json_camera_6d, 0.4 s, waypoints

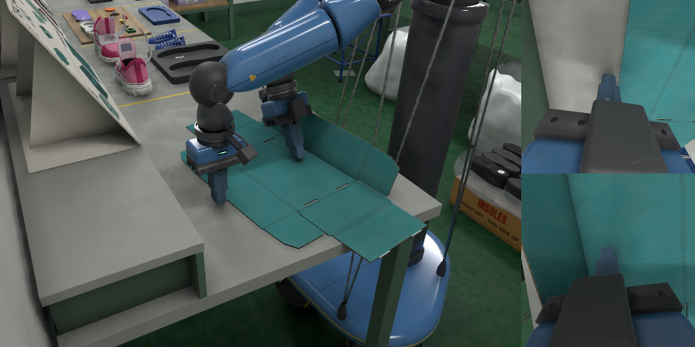R 79 -45 1030, 26 94 22, -79 34 -52, 0. L -79 41 896, 0 83 56, 86 -28 42, 0. Base. Camera 558, 0 -83 -56
{"right": {"position": [0.079, -0.045, 1.030], "rotation": [0.562, 0.043, -0.826, -0.786, 0.339, -0.517], "gripper": 0.000}, "left": {"position": [-0.079, 0.041, 0.896], "rotation": [-0.509, -0.484, 0.711, 0.861, -0.283, 0.423], "gripper": 0.000}, "base": [0.000, 0.000, 0.000]}

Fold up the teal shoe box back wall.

{"right": {"position": [0.080, -0.037, 1.036], "rotation": [0.563, 0.049, -0.825, -0.786, 0.341, -0.516], "gripper": 0.000}, "left": {"position": [-0.075, 0.049, 0.908], "rotation": [-0.502, -0.487, 0.715, 0.865, -0.279, 0.417], "gripper": 0.000}, "base": [0.000, 0.000, 0.000]}
